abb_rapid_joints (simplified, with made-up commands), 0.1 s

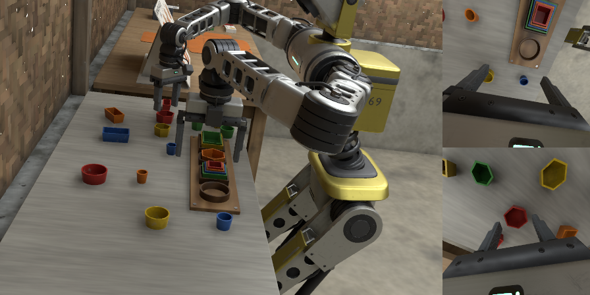R joints 102 54 -110 110 -87 78 -85, 417 -232 54, 0 0 -100, 64 76 0, 64. L joints 104 70 -93 133 -79 94 -28, 315 249 131, 0 -1 -100, -100 0 0, 110. Torso joints 335. Base. Camera 399 1233 581, -10 -91 -40, -99 5 14
T_ROB_R: MoveAbsJ [102.0,53.8,-109.9,110.5,-87.2,78.0,-84.6], v10, fine, tool0;
T_ROB_R: g_MoveTo 64.3;
T_ROB_L: MoveAbsJ [104.2,70.2,-93.5,132.5,-79.4,93.8,-27.7], v10, fine, tool0;
T_ROB_L: g_MoveTo 109.7;
Set_torso [334.7];
Set_base [0.0,0.0,0.0];

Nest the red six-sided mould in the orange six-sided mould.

T_ROB_R: MoveAbsJ [102.0,53.8,-109.9,110.4,-87.2,78.0,-84.8], v10, fine, tool0;
T_ROB_L: MoveAbsJ [103.7,75.9,-93.0,130.8,-80.6,95.7,-34.9], v300, fine, tool0;
Set_base [-0.1,0.0,0.0];
